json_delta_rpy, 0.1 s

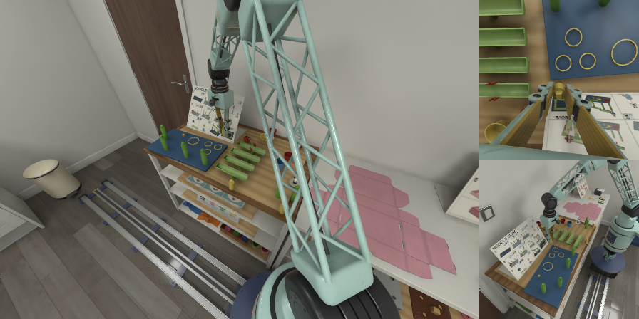R 879 -14 127, -1 -1 -100, 86 52 -2, 26. Base. Head -20 43. Camera 58 182 666, 69 -25 -68, -34 -94 0

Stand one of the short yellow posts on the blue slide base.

{"arm": {"position": {"x": 11.7, "y": 20.4, "z": -0.4}, "rotation": {"roll": 0.3, "pitch": -0.4, "yaw": 0.3}, "grip": 0.12}}
